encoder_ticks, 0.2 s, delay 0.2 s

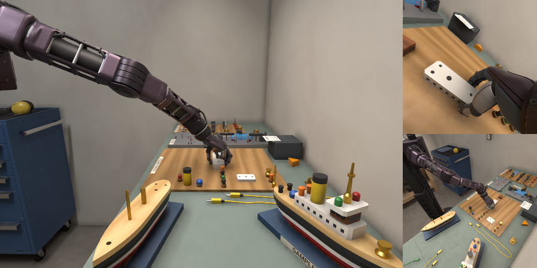R joints 61 42 -94 44 45 -43 89, 583 -441 29, 5 2 -100, 57 -82 2, 43, tips 13 12 104, 20 67 105, 5 68 105, -8 34 56, -18 33 50. Torso joints 805. Base. Camera -114 -890 357, 77 58 -26, 60 -80 -1
2738,2530,981,2552,2563,1556,3062,43,13,12,104,20,67,105,5,68,105,-8,34,56,-18,33,50,805,0,0,2048

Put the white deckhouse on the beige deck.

2738,2531,980,2552,2563,1556,3062,24,13,18,104,20,62,105,5,63,105,-8,34,56,-18,33,50,805,0,0,2048
